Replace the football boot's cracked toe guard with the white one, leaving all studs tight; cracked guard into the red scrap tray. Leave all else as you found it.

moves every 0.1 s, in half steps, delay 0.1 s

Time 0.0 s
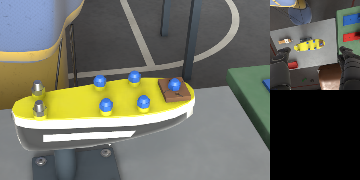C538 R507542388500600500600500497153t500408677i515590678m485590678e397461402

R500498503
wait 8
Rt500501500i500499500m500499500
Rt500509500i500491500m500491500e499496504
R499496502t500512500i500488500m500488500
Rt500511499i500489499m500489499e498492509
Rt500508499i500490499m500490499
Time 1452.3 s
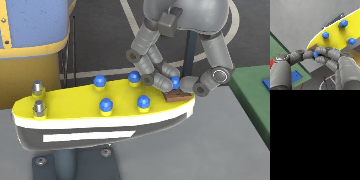C538 R520597381500600500411500545006t500483659i515511661m485511661e416464396

R502498501500496500500t500505498i500497498m500498498
Rt500504498i500498498
Rt500500499i500499500m500499500
Rt500497500i500501500m500500501
Rt500496500i500503500m500502500
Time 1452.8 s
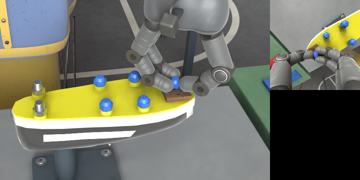C538 R521597381500600500410500543005t500484658i515511660m485511661e416464396

Rt500495500i500504500m500503500
Rt500495500i500505500m500505500
Rt500496500i500509500m500510499
Rt500499500i500507500
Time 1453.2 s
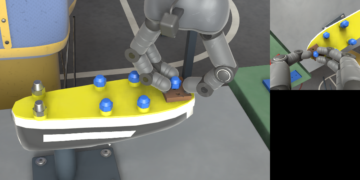C538 R521597381500600500410500543015t500478658i515515660m485515661e416464396

Ri500504500m500505499
Rm500501500
Rm500499500
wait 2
R498498503500502500500t500504500i500496499m500496500
Rt500505500i500495499m500495500
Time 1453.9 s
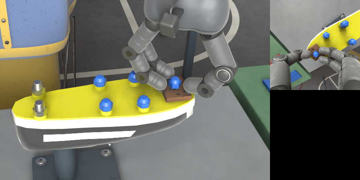C538 R521597381500600500410500543021t500478658i515521660m485521660e416464396

R500498503500502500500i500495500
Rt500503500i500495500m500495500
Rt500503500i500496500m500495500
Rt500503500i500495500
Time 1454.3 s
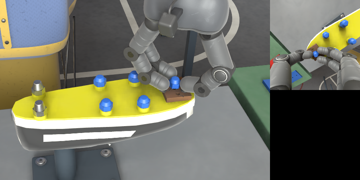C538 R521597381500600500410500544011t500483658i515515660m485516660e416464396

Rt500499500i500495500m500495500
Rt500498500i500500501m500495500
Ri500501500m500495500
R499498502498498499500t500501499i500499499m500500499
Rt500504499i500497499m500499499
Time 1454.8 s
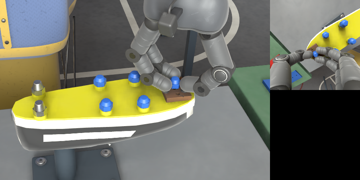C538 R520597381500600500410500544007t500482659i515512661m485510661e416464396

R502498501500498500500t500504498i500496498m500499498
Rt500502499i500500499m500501499
R499498502t500497500i500506500m500506500
R499498502t500494500i500509500m500509500
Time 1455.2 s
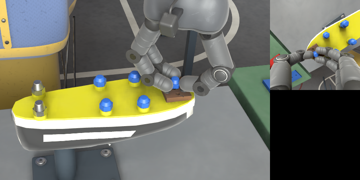C538 R521597381500600500410500543005t500484658i515512660m485511660e416464396

Rt500494501i500509501m500509501
Ri500505500
Ri500502500
Rm500501500
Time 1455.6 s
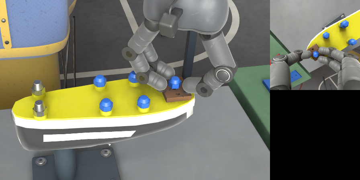C538 R520597381500600500410500543020t500478659i515520660m485520660e416464396

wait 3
R500498503
R500498503499502502500t500505500i500496500m500496500
Rt500506500i500495500m500495500
R500498503500502500500i500495500m500495500
Rt500504500i500495500m500495500
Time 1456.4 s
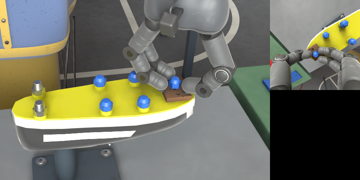C538 R521597381500600500410500544013t500482659i515517660m485517660e417464396

Rt500503500i500495500m500495500
Rt500500499i500495500m500495500
Rt500498499i500495500m500495500
Ri500501500m500494500
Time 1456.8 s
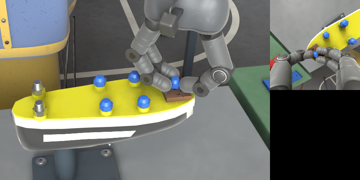C538 R521597381500600500410500544006t500484659i515512660m485512661e416464396

Rt500501499i500499499m500499499
R502498501500498500500t500504499i500498499m500499498
Rt500505498i500496498m500498497
R502498501500498500500t500502499i500498499m500498499
Rt500499500i500499500m500499500
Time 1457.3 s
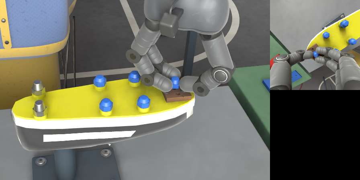C538 R521597381500600500410500543004t500484658i515511660m485511660e417464396

Rt500497500i500501500m500501501
Rt500496500i500503500m500502500
Rt500495500i500504500m500503500
Rt500495500i500505500m500505500
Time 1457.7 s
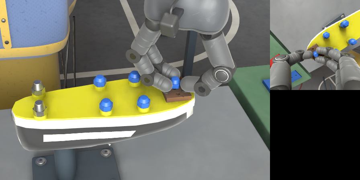C538 R521597381500600500410500543008t500482658i515513660m485512661e417464396

Ri500508500m500510500
Rt500499501i500506500
Ri500503500m500505500
Rm500501500
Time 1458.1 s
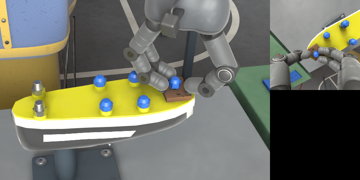C538 R521597381500600500410500543021t500477658i515520660m485520660e417464396

Rm500499500
hold
R498498503
R496498502500502500500t500505500i500496500m500495500
Ri500495500m500494500
R499498502500502500500t500505500i500495500
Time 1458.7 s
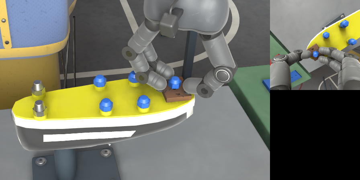C538 R520597381500600500410500543019t500479659i515520660m485520661e416464396

Rt500504500i500495500m500494500
Rt500499500i500495500m500494500
R500498503i500495500m500494500
Ri500495499m500494499
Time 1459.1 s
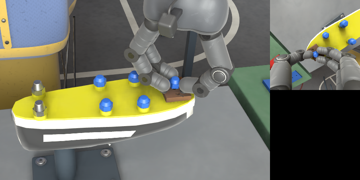C538 R520597381500600500410500544008t500483659i515513660m485512661e416464396

Ri500495499
Rt500502499i500499499m500498499
R502498501500498500500t500504498i500499499m500498498
Rt500506497i500498498m500496497
R502498501500498500500t500504498m500497498
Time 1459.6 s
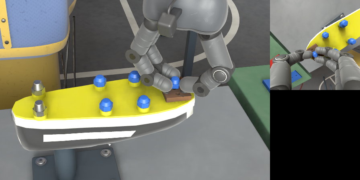C538 R520597381500600500410500544005t500482659i515510660m485510661e416464396

Rt500501500i500499500m500499500e503496505
Rt500498501i500501501m500501501
Rt500496500i500502500m500502500
Rt500495500i500504500m500503500
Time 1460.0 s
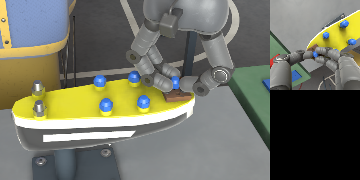C538 R520597381500600500410500543005t500483659i515511660m485510661e417463397

Rt500495500i500505500m500505500
R499498502t500496500i500510500m500511500
Rt500499500i500508500m500511499
Ri500505500m500507499
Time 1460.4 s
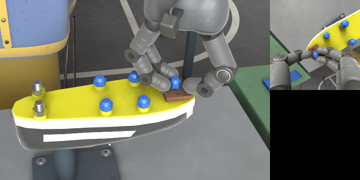C538 R521597381500600500410500543016t500477659i515516660m485516661e417463397

Rt500501500i500501500m500501500
hold
Rm500498500
hold
R502498501498504499500t500504500i500497500m500497500
Rt500505500i500495500m500495500
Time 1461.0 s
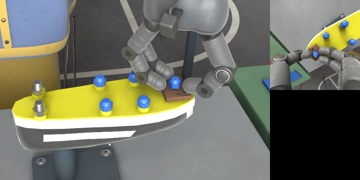C538 R520597381500600500410500543020t500478658i515521660m485521660e417463397

Ri500495500m500495500
Rt500503500i500495500m500495500
Rt500503500i500495500m500495500
Rt500503500i500495500m500495500
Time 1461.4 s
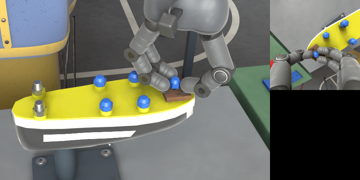C538 R521597381501600500410501544010t500483659i515515660m485515660e416463396

Rt500504500i500495500m500495500
Rt500499500i500498500m500495500
Ri500501500m500494500
R499498502500498500500t500502499i500498499m500498499
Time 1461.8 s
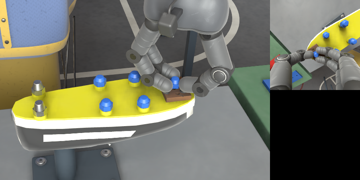C538 R521597381501600500410501544005t500485659i515511661m485512661e416463397

Rt500505498i500497498m500498498
R502498501499498502500
R500498503499498502500t500501499i500500499m500499499
R499498502500498500500t500498501i500502501m500500501
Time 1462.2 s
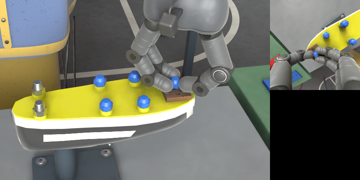C538 R521597381500600500410500543004t500485659i515511660m485511661e417463397

R499498502t500496501i500503501m500501501
Rt500495500i500504500m500503500
Rt500494500i500505500m500504500
Rt500495499i500507499m500511499
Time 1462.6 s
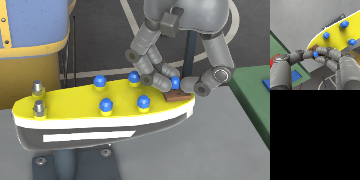C538 R521597381500600500409500543009t500481659i515514661m485512661e417463397

Rt500498500i500506500m500511499
hold
Rt500501500m500501500
Rm500498500
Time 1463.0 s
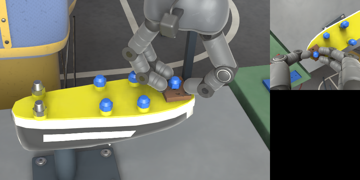C538 R521597380500600500410500543022t500477659i515520660m485523660e417463397

Rm500497500
R500498503500502500500
R500496503500504500500t500503500i500497500m500497500
R500496503500504500500t500505500i500495500m500495500
Ri500495500m500495500
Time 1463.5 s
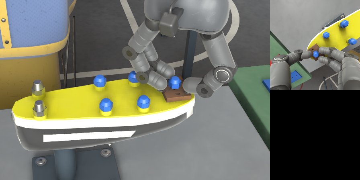C538 R521597381500600500410500544016t500481659i515519660m485519660e417463397

Rt500504500i500495500m500495500
Rt500503500i500495500m500495500
Rt500503500i500495500m500495500
Rt500499500i500495500m500495500
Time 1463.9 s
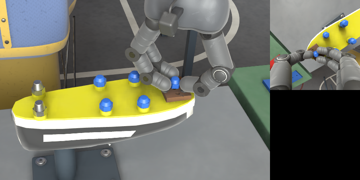C538 R521597381500600500411500545007t500484659i515514660m485514660e417463397

Ri500500499m500495500
Ri500501499m500495499
R499500502500498500500t500503499i500498499m500499499
Rt500505498i500496499m500498498
R502498501500496500500t500503498i500497499
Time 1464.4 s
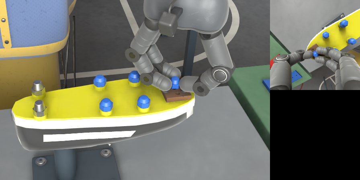C538 R520597381500600500410500544005t500484659i515512660m485510660e417463397

Rt500500499i500500499m500499500
R499498502t500498501i500502500m500500501
Rt500496501i500503500m500502501
Rt500495500i500505500m500503500
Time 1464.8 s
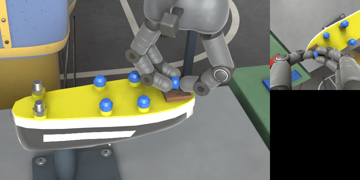C538 R521597381500600500409500542006t500483659i515512660m485511661e417463397

Rt500495500i500505500m500505500
Ri500506500m500511499
Rm500511499
Rm500506500
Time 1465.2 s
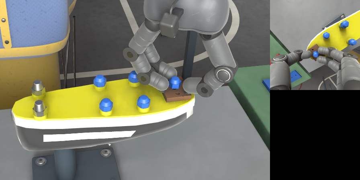C538 R521597381500600500410500543020t500478659i515519660m485520660e417463397

Rm500501500
Rm500498500
hold
R500498503500502500500
R500498503500504500500t500504499i500497500m500497500
R500498503500504500500t500505499i500495500m500495500
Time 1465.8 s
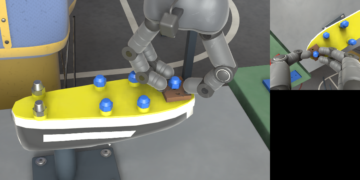C538 R521597381500600500410500543021t500477659i515520660m485521660e417463397

Rt500505500
Ri500495500m500495500
Rt500503500i500495500m500495500
Rt500503500i500495500m500495500
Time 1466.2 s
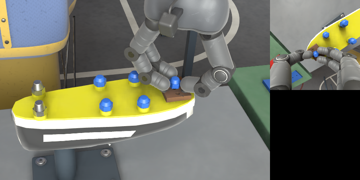C538 R521597381500600500411500545010t500483659i515515660m485516660e417463396

Rt500504500i500495500m500495500
Rt500499500i500501500m500495500
Rm500495500
R499498502500498500500t500502499i500498499m500499499
R500498500500496500500t500505498i500496499
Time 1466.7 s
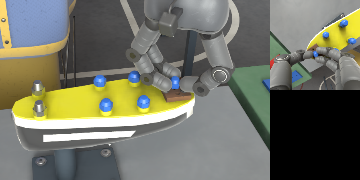C538 R521597381500600500411500545006t500483659i515513660m485510661e417463396

Rt500504498m500500499
R500498503t500500499i500500499m500499500
Rt500497500i500502500m500499500
Rt500496500i500504500m500501500
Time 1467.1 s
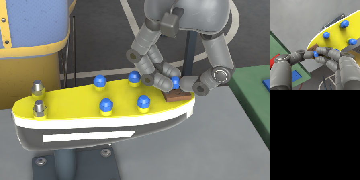C538 R521597381500600500410500543005t500484658i515512660m485511660e417463397

Rt500496500i500505500m500503500
Rt500495500i500505500m500505500
Rt500496500i500506500m500511500
Rt500498500m500508500
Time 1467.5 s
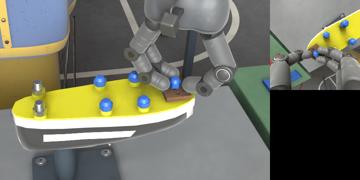C538 R521597381500600500410500543015t500479659i515517660m485514660e417463397

Rm500505500
Ri500501500
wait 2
R499498502
R500498500500502500500t500504500i500497500m500496500
Rt500505500i500495500m500494500
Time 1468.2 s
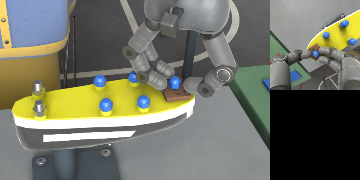C538 R521597381500600500410500543021t500478659i515521660m485521660e417463397

R499498502t500505500i500495500
Rt500504500i500495500m500494500
Rt500503500i500495500m500494500
Rt500503500i500495500m500494500
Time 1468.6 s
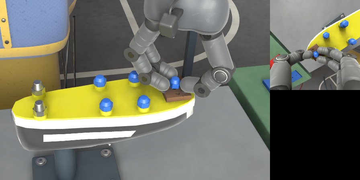C538 R521597381500600500410500544009t500484659i515515660m485514661e416463396

Rt500498500i500495500m500494499
Ri500495500m500494499
Rt500501499i500499499m500498498
Rt500504498i500499498m500497497
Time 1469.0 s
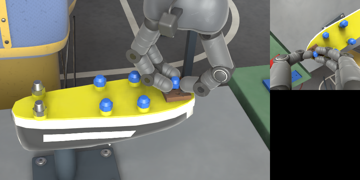C538 R520597381500600500410500544005t500482659i515510661m485510661e416463396

R502498501500498500500t500506498i500498498m500496497
R502498501t500504498m500496498
Rt500501500i500499500m500499500
Rt500498500i500501500m500501500
Rt500496500i500502500m500502500
Rt500495500i500503500m500503500
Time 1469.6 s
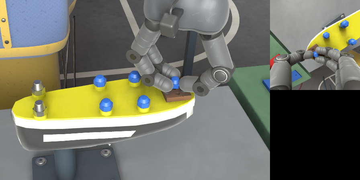C538 R521597381500600500410500543005t500484658i515511660m485511661e417463396

Rt500495500i500504500m500504500
Rt500495500i500510500m500510499
Rt500498500m500510499
Ri500505500m500505499
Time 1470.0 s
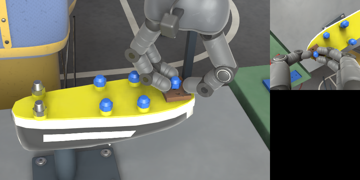C538 R521597381500600500410500543019t500477658i515518660m485518660e417463396

Rt500501500i500501500m500501500
Rm500499500
Rm500499500
hold
R499498502497502500500t500503500i500497500m500497500
Rt500504500i500495500m500495500
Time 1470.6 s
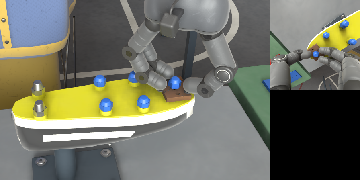C538 R521597381500600500410500543021t500478658i515521660m485521660e417463396

R500498503500502500500t500504500i500495500
R500498503t500503500i500495500m500495500
Rt500503500i500495500m500495500
Rt500503500i500495500m500495500
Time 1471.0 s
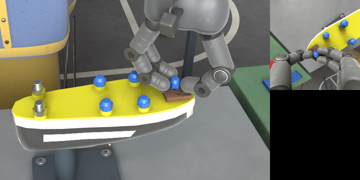C538 R521597380500600500410500544010t500483658i515515660m485515660e417463397

Rt500503500i500495500m500495500
Rt500499500i500495500m500495500
Ri500500499m500495500
R499498502500498500500t500501499i500499499m500499499
Rt500504498i500498498m500499498
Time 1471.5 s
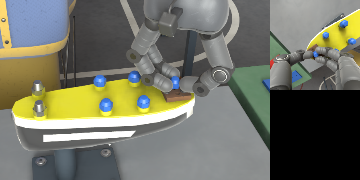C538 R520597381500600500410500544005t500483659i515511661m485511661e417463397

R502500501500498500500m500499498
R500498503500498500500t500501500i500499500m500499500
R499498502t500498501i500501501m500500501
Rt500496501i500503501m500501501
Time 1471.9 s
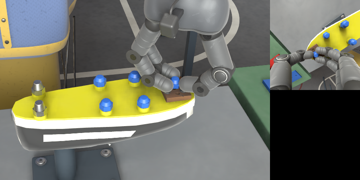C538 R521597381500600500410500543004t500485658i515511660m485512660e417463397

Rt500495500i500504500m500503500
Rt500495500i500505500m500505500
Rt500496500i500508500m500510500
Rt500498500m500510500
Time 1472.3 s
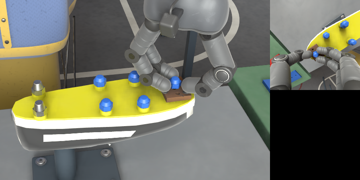C538 R520597381500600500410500543014t500479659i515515660m485515661e417463397

Rm500508500
Rm500505499
Rm500501500
Rt500501500m500498500
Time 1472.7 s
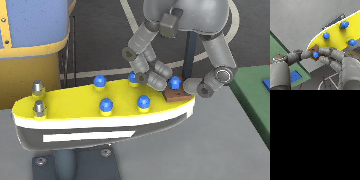C538 R520597381500600500410500543023t500477659i515521660m485524660e417463397

R500498503500502500500m500496500
R500498503500504500500t500504500i500496500m500497500
Rt500505500i500494500m500495500
R500496503m500495500
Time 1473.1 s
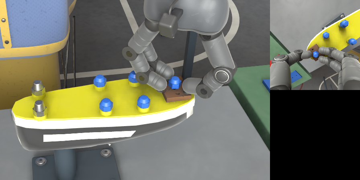C538 R521597381500600500410500544018t500480659i515519660m485521660e417463396

Rt500503500i500494500m500495500
R500498503t500503500i500494500m500495500
Rt500503500i500494500m500495500
Rt500501500i500499500m500495500
